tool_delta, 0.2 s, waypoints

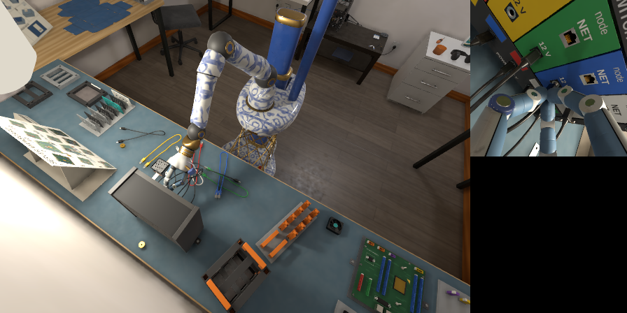R -216 825 351, -44 54 -72, -88 -42 22, 2, tips 0 -9 147, 5 2 145, -11 5 146. Base. Camera 953, 6 85 52, 100 -7 0

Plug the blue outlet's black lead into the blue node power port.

R503505505499501500498t500507497i494497497m508497496 B500500500
